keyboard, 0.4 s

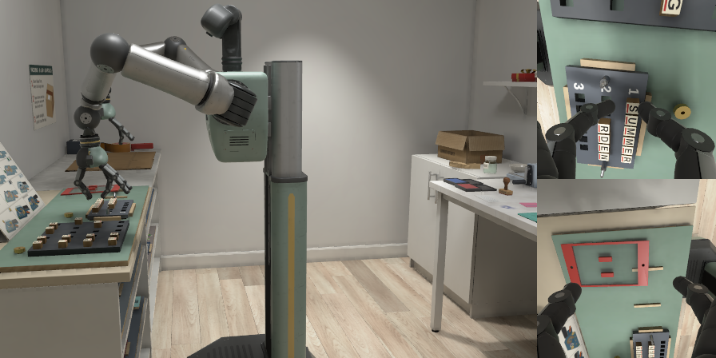R -630 252 2110, 1 100 1, 99 -1 17, 100, tips 0 -59 145, 23 101 130, 0 58 147, -23 102 129. L -529 359 1651, 6 100 0, -99 5 -16, 24, tips 0 21 145, 23 -94 136, 0 -20 147, -23 -98 133. Base. Camera 454, 0 19 98, 100 0 0

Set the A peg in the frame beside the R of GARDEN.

L> a27 s88 index 0 -3 -2 ring 0 -2 -2
